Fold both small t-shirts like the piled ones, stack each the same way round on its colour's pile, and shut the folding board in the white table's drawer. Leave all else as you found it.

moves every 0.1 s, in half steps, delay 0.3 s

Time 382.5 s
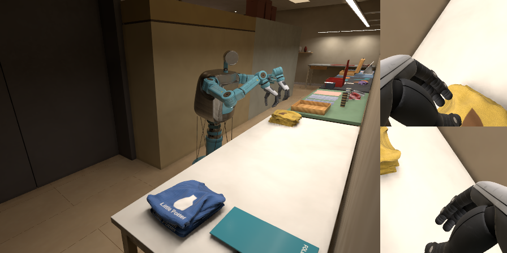C520 R638598635490599503594510467030t515524624i521569626m504569626e559583620 L680598686495599509450489586023t515472625i521434626m504434625e680572771

B497440500
B497438500
B498437500
B498435500
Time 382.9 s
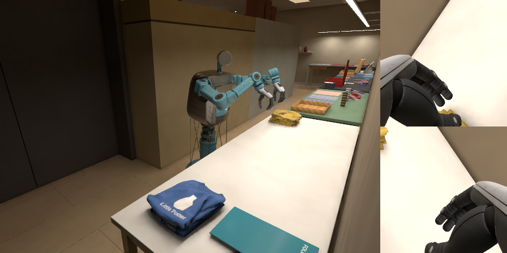C520 R620598616490599503594510467030t515524624i521569626m504569626e542583601 L662598667495599509450489586023t515472625i521434626m504434625e663572752

B497433500
B497431500
B497430500
B497429500
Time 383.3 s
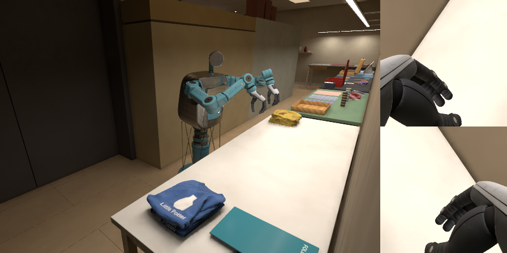C520 R601598594490599503594510467030t515524624i521569626m504569626e523583579 L643598645495599509450489586023t515472625i521434626m504434625e644572730

B497429500
B497428501
B497427501
B497426500
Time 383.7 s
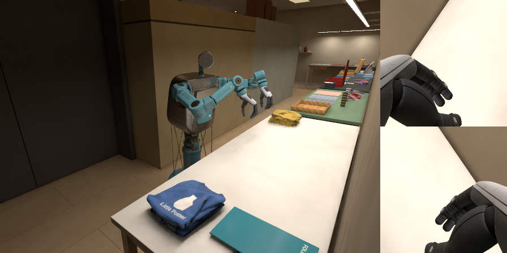C520 R580598570490599503594510467030t515524624i521569626m504569626e502583555 L622598622495599509450489586023t515472625i521434626m504434625e623572706

B496426499
B496426500
B497426500
B497426500
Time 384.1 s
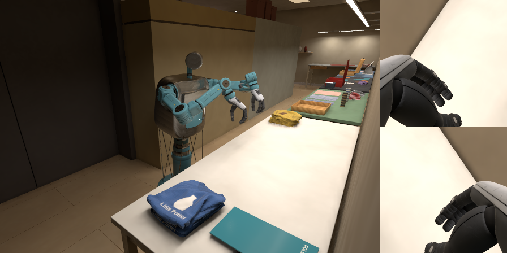C520 R558598546490599503594510467030t515524624i521569626m504569626e480583531 L600598597495599509450489586023t515472625i521434626m504434625e601572682

B497426500
B497427500
B497428500
B497430500
